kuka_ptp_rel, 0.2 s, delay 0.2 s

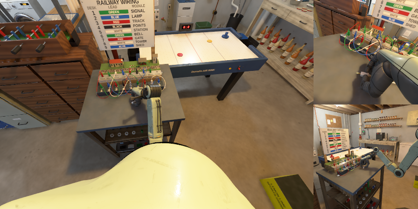R joints -15 15 116 27 -95 0, 543 264 14, -17 29 -94, 84 55 2, 0, tips 23 42 128, 25 67 131, 8 52 81, -14 49 72. Torso joints 548. Base. Camera 101 15 668, 57 12 -81, 20 -98 0

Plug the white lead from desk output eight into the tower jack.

PTP_REL {A1 1.20, A2 3.14, A3 2.65, A4 -4.64, A5 -4.09, A6 -5.20}
SET_middle({middle_x 0.0, middle_y 1.1, middle_z -1.0})
SET_ring({ring_x 0.0, ring_y 0.8, ring_z -1.6})
